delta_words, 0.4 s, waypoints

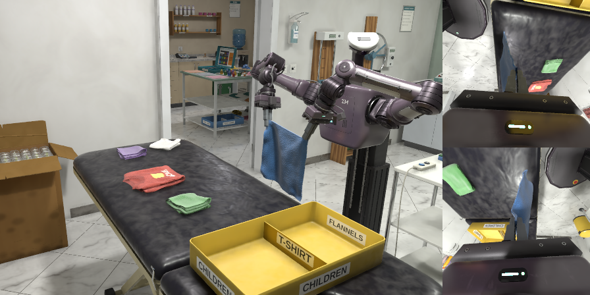R 209 434 1681, 0 92 -39, 88 18 43, 3. L 334 426 1469, -34 92 20, -81 -18 -56, 3. Base. Camera 1576, 0 31 95, 100 -2 0

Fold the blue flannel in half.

R right 4 down 1 away 2 tipaway 1 tipright 2 close 3 L right 4 down 1 away 2 tipaway 1 tipright 1 close 3 B500500500
